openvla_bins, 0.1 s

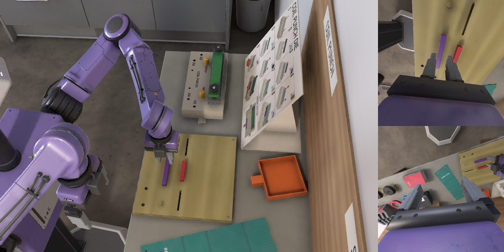R -205 160 881, 6 57 82, 23 -80 55, 94. L -72 98 1268, 6 58 82, 99 6 -11, 26. Base. Camera 1148, -6 -59 -81

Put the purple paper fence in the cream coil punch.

128 128 128 128 128 128 255 129 129 130 128 128 128 72 128 128 128
